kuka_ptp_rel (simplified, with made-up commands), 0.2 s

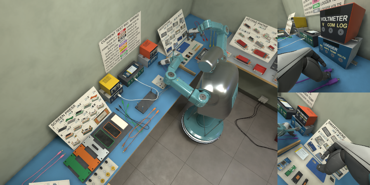R joints 150 72 -80 123 -83 100 -125, 469 -310 221, 0 4 -100, 100 -7 0, 11, tips 15 28 124, 15 65 125, 6 44 75. L joints 116 -5 -98 86 -134 99 -19, 644 -77 27, 54 -34 -77, -54 -84 0, 11, tips 15 -28 124, 15 -65 125, 6 -43 74. Torso joints 87. Base. Camera 186 1122 1474, 27 -46 -85, -86 -50 -1

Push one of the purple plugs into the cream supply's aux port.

R: PTP_REL {A1 0.05, A2 0.07, A3 0.04, A4 0.01, A5 0.05, A6 0.04, A7 -0.04}
R: GRIP(11.4)
L: PTP_REL {A1 -2.57, A2 -0.29, A3 1.18, A4 -1.01, A5 -2.82, A6 0.56, A7 -1.17}
L: GRIP(10.7)
